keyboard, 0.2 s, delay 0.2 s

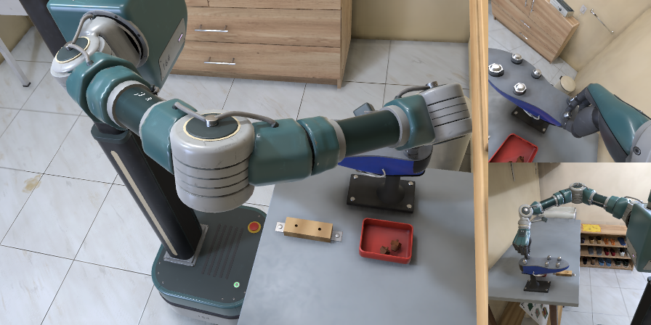R 200 692 540, -1 100 -1, 23 1 97, 5, tips 15 32 124, 15 60 126, 7 45 63, -10 42 56, -22 41 52. Base. Camera 896, -12 78 61, 99 16 0

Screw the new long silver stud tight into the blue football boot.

> w1 e1 x5 thumb 2 0 0 little 0 1 -1
